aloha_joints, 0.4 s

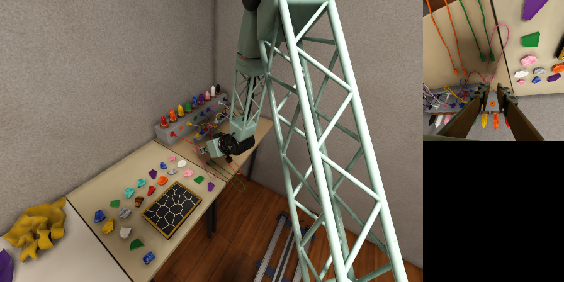R joints -8 42 134 154 45 8, 777 217 119, 62 41 -67, -48 87 8, 22. Torso joints 155. Base. Head -2 40. Camera 65 208 774, 77 -3 -64, -4 -100 0
[-0.145, 0.740, 2.344, 2.681, 0.784, 0.144, 0.12, 0.155, 0.000, 0.000, 0.000, -0.036, 0.697]

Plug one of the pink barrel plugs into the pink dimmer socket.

[-0.177, 0.744, 2.332, 2.771, 0.725, 0.132, 0.12, 0.155, 0.000, 0.000, 0.000, -0.035, 0.697]
